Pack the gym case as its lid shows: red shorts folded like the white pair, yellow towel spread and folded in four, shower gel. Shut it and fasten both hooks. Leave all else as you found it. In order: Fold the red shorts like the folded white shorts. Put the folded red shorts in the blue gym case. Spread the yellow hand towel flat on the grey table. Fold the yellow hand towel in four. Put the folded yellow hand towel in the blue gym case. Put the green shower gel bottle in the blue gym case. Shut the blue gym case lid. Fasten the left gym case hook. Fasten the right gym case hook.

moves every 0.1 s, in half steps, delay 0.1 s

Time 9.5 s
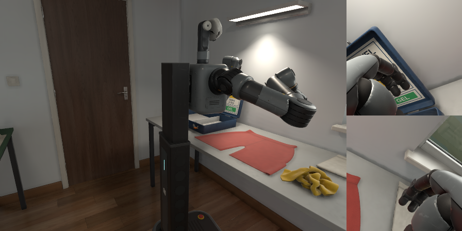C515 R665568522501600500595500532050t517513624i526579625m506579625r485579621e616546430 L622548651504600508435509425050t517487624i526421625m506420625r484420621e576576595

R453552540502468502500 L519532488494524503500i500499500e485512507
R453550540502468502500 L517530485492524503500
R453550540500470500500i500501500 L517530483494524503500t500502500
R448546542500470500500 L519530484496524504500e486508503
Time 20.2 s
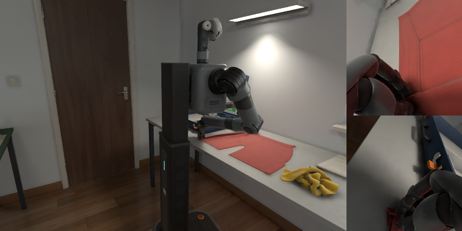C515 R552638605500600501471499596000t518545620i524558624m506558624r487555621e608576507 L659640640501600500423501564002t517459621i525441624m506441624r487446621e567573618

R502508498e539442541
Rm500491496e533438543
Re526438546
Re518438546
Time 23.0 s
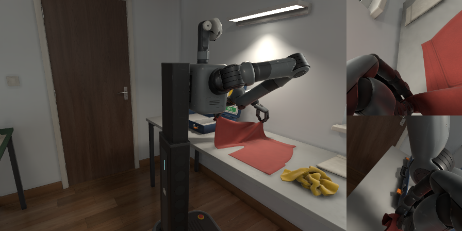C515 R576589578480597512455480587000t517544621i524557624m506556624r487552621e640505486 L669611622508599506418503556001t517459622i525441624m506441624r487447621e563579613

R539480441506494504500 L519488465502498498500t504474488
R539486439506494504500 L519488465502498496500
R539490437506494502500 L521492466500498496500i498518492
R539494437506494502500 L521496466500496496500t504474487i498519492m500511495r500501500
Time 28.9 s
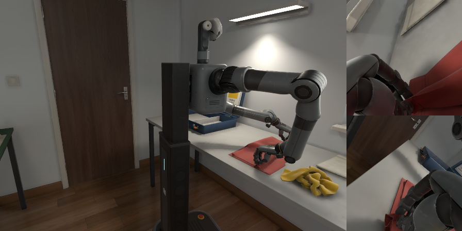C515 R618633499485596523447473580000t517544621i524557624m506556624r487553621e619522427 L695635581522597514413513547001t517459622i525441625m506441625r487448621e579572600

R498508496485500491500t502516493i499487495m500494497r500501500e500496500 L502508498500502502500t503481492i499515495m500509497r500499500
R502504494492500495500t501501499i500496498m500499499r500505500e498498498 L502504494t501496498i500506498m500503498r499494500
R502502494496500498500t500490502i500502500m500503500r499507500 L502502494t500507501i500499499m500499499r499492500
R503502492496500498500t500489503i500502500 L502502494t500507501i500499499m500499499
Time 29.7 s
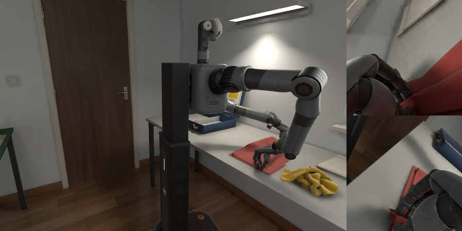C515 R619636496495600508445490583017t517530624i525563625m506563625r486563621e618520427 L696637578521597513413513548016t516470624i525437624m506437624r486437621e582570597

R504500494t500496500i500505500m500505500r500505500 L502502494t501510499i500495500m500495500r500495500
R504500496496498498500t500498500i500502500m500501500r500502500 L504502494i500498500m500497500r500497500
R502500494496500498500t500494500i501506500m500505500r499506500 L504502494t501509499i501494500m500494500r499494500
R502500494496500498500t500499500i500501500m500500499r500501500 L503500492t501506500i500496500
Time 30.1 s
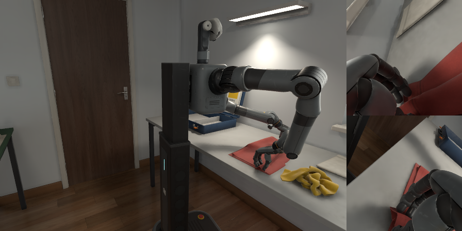C515 R620636495497600505445494583024t517527624i525566625m506568625r486567621e618519427 L697637577521597513413512548028t517478623i525433624m506433624r486433621e582570596

R502500494494500498500t500494500i501506500m500505500r499506500e496500496 L503500492t501507500i501494500m500495500r499494500
R504500494494500498500t500499500i500501500m500501500r500501500e495500494 L504500494t501505500i500495500m500495500r500495500
R504502494496500498500t500493500i501507500m500508501r499507500 L504500494t501506500i500495500m500495500r500495500
R504502494496500498500t500499500i500501500m500502501r500501500 L505502492i500496500m500496500r500496500
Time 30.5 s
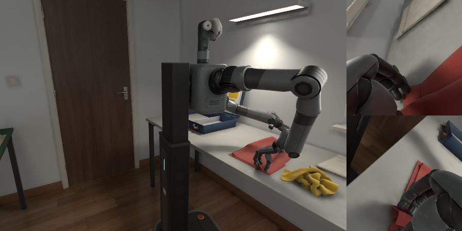C515 R620636494498600502445498583032t517523624i526571625m506571624r485572621e618519426 L698637576521597513413513548041t517485623i526427624m506427624r485427621e583569595

R509500485t500494500i500505500m500506500r500505500 L507502487500498500500t500502500
R514500475t500499500i500501500m500502500r500501500 L510500481500498498500m500498500
R517500469t500496500i500504500m500505500r500503500 L514500475500498496500t500499501r500499500
R519500469t500499500i500501500m500502500r500501500 L516500475502496496500t501498501i500499500r500499500
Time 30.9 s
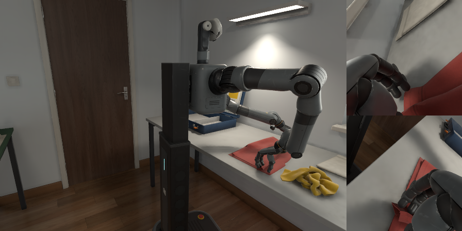C515 R623636490499600500445500583041t517519624i526575625m506577625r485576621e616518425 L700637572522597513413513548049t517489623i526423624m506423624r485423621e586567590

R520502472t500497499i500503499m500503499r500502500 L514502475t501497501
R518502471t500498500 L514502475500498498500i500498500m500499500r500499500
R518500471t500498500i500502500r500502500 L514504475500498496500t501496500r500499500
R516502471r500501500 L514502479500498496500t501496500e517474463
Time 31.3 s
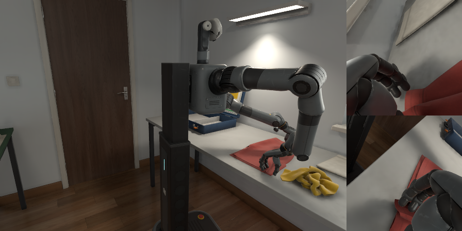C515 R626636484499600500445499583046t517516623i526578624m506580624r485578621e615517424 L703637567523596514412514546049t516488624i526423624m506422624r485422621e589564584

R509502483m500498500 L509500489500498498500t501496500e511480485
Ri500499500 Lt502496500e505492506
Le503498516
L500502502e502496518
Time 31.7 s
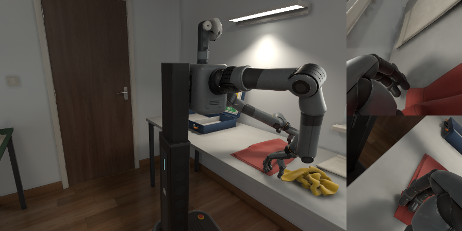C515 R629636480499600500445500584047t516515624i526579625m506579624r485578621e614517423 L705637564524596515412515545048t516486624i526421624m506422624r485422621e591560580

Le502494518
Le505492516
hold
Le505490512
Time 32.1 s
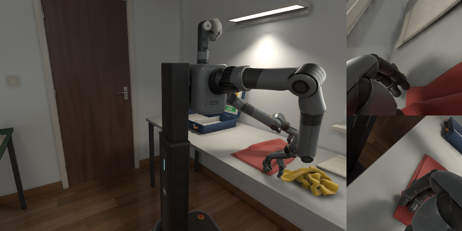C515 R629636480499600500445500584047t516515624i526578625m506579624r485578621e614517423 L705637565524596515412515545046t517484624i526421624m506422624r485422621e592559584

Rt500499500i500501500m500501501r500501500 L500502500t500499500m500499500r500499500e507486513
R507500493 L493520491500500504500t500500501e508488481
R514500481 L501516484500498502500e505488442
R514494479 L505506484e501496460
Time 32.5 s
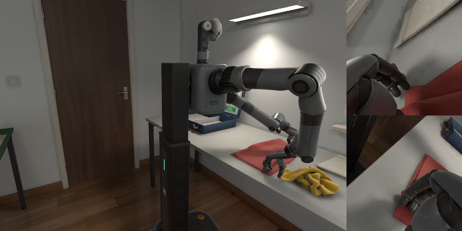C515 R629636480500600500445500583048t516515624i526579625m506579625r485579621e614517423 L704638564523596515412514545045t515483623i526421624m506421624r485421621e594556584

R511486489500500500500 L505496486t505502500e499504518
R506480499 L506478495498498496500t505501500e498502552
R500476502 L506468499t505501500
R498470500 L500464498498500496500
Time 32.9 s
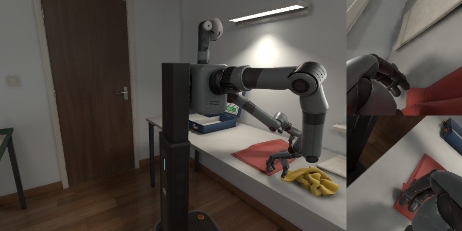C515 R631632477499600500445500583048t516515624i526579625m506580625r485579621e612514422 L706635562524596516411515544048t518485624i526421624m506421625r485421621e594554587

R500460496 L495458492t499500500
R502452494 L495452490
R504450496 L495450492
R502458498 L494458496
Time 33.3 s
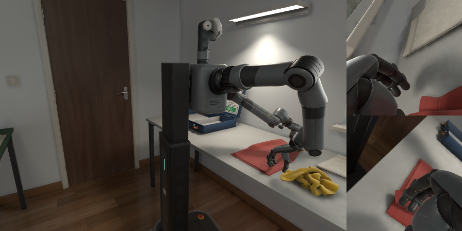C515 R631623476500600500445500584048t516515624i526579625m506580625r485579621e606509419 L705626560525596515412516544048t518486624i526421624m506421625r485421621e595550598

R500478500 L496478498
hold
hold
L502500500
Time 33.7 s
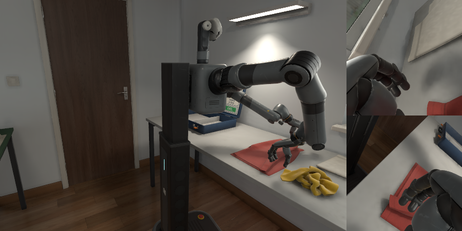C515 R631619476500600500445500584048t516515624i526579625m506580625r485579621e604508418 L704621559525596515412516544048t517486624i526421624m506421624r485421621e595549600

R503500510t500496500i500504500m500504500r500504500 L492500503498502500500t499495500i500504500m500504500r500505500
R513498531496500498500t500490500i501510500m500509500r499510500 L467500507494506500500i500505500m500505500
R524498550494502496500t500485500i501515500m500514500r499515500 L445498511490510499500t500495500m500505500r500505500
R527498558494502496500t500482500i502516500m500517500r498517500 L439498513488510501500t500495500i500504500m500505500r500505500
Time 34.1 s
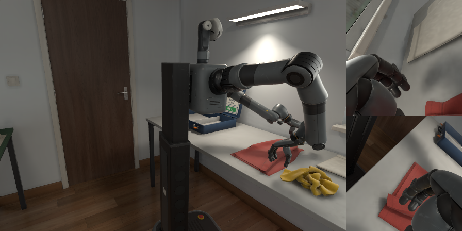C515 R634619480501600498445502584060t516509624i527585625m506585625r484585621e608509420 L700621560526596512413518546041t517482624i526425624m506425624r485425621e591550609

R527498558496502496500t501482499i502517499m500518500r499516500 L439500513488510501500t500496500i500504500m500505500r500505500
R527498556496502498500t501487498i501513499m500514500r499510500 L439500509488512501500t500496500i500504500m500505500r500505500
R526498554496502498500m500508499r499507500 L439500507488512501500t500495500i500504500m500505500r500505500
R528498554494502496500t500497499r500504500 L439500509486510501500t500495500i500504500m500505500r500505500
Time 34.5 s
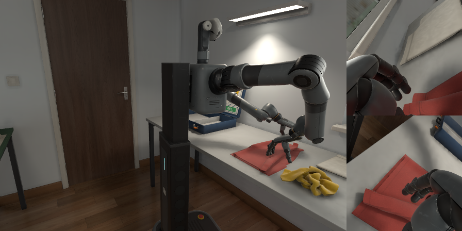C515 R640619493503600495446506584096t517489623i529605624m506605625r482603621e617511427 L686621562526597501417522551031t517477624i526430624m506430624r485430621e582551623

R528498554494502496500 L439500511486510501500t500495500i500504500m500505500r500505500
R527498556496502496500 L439500513488510501500t500495500i500504500m500505500r500505500
R527498556496502496500 L439500511488512501500t500495499i500504500m500505500r500505500
R526498554494502496500 L439500509488512501500t500495499i500504500m500505500r500505500
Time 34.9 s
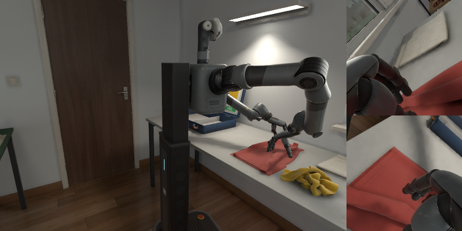C515 R645618503505599491448510585096t517487622i529605624m506607624r482607621e623512433 L674621564526596491420526555021t517472624i525434624m506436625r486436621e575552631

R526500554 L441502507488510501500t500495500i500504500m500505500r500505500
R525506556496502498500 L443508505488510501500i500504500m500505500r500505500
R524512554494500496500 L444518501488510503500t500497500i500504500m500505500r500506500
R522518554496500496500 L446526498488510503500t500495500i500504500m500505500r500506500
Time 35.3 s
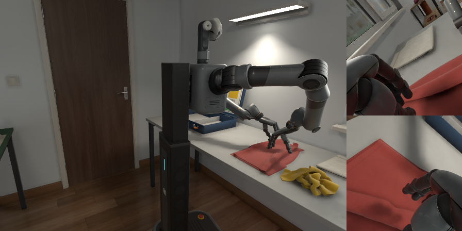C515 R652619517507599487450515585096t517487622i529605624m506607624r482607621e633514446 L660621565524595479426532559009t517466624i525439624m506442625r486442621e563552639

R520522554496500496500 L448530496488510501500t500495500i500504500m500505500r500505500
R520524552496500498500 L448530494490510501500i500504500m500504500
R518528544496500498500 L454534494490508501500t500495500i500505500m500503500
R508544523 L470544498494506500500t500496500i500505500
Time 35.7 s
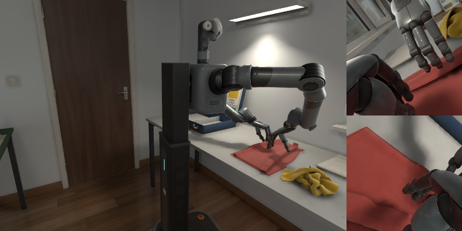C515 R656623527509598484450519584096t517487622i529605624m506607624r482607621e637518455 L649627564522593471429536561000t517462624i524443625m506447625r487448621e558554641

R501548506 L486544497t500498500i500502500
R500528498 L496524498t501489496i500506498m500503498
L500506498498500502500t502480492i499511496m500506497
Lt504472487i499515493m500508496
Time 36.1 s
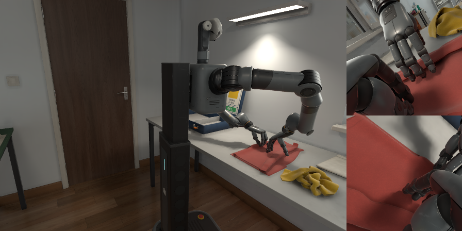C515 R657631530510598483450520584096t517487622i529605624m506607624r482607621e639524460 L645635563521592468431537562000t517459624i524447625m506449625r487448621e555559640

L500500500500500500500t503481492i499511495m500506497
L498504500t502491496i500505497m500503498
L498512500t501500500i500501500m500501500
L498516498t500501499i500501500m500501500
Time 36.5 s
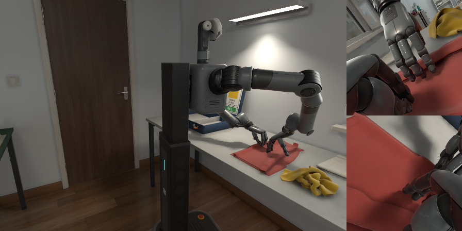C515 R657631530510598483450520584096t517487622i529605624m506607624r482607621e638524460 L645635563521592467431538562000t516456623i524447624m506449624r487448621e556560639

L500512496i500501500m500501500
L500506498t500496498i500503499m500503499r500504500
L500506498t502484493i499509496m500506497
L502506498t504473487i499515492m500509495
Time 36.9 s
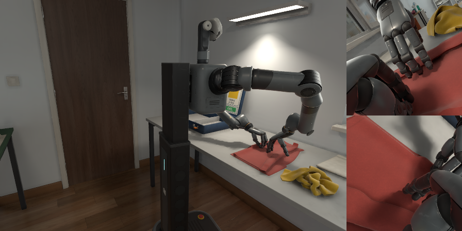C515 R657631530510598483450520584096t517487622i529605624m506607624r482607621e638524460 L645638562521592467431538562000t516458622i524447625m506450624r487450621e556561638

L502506498t505471486i499516492m500509495
L500504498i499516492m500509495
L500506498
L500506498
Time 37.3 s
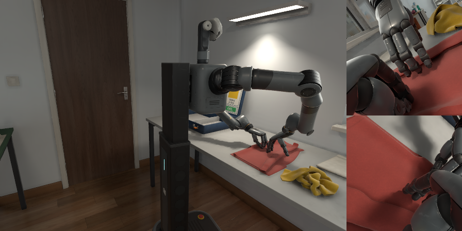C515 R657631530510598483450520584096t517487622i529605624m506607624r482607621e638523460 L645639562521592467431538562000t516454621i524447624m506451624r487452621e556562637

hold
hold
R500504500
R500512498 L500506498
